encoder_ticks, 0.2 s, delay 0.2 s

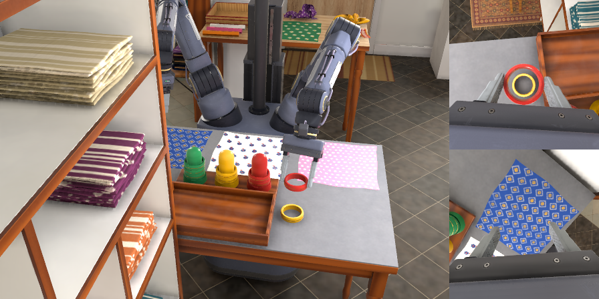R joints -28 -7 -21 110 -30 76 63, 347 -295 181, 9 -11 -99, -77 -64 0, 84. L joints -3 32 4 79 -25 43 4, 641 200 138, 49 -9 -86, -19 -98 0, 67. Torso joints 399. Base. Camera 1716 233 940, -82 -18 -55, -21 98 -2
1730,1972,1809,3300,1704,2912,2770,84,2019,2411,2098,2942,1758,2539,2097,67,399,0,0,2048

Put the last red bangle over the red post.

1730,1972,1809,3300,1704,2912,2770,84,1964,2269,2089,3111,1737,2538,2164,57,399,0,0,2048
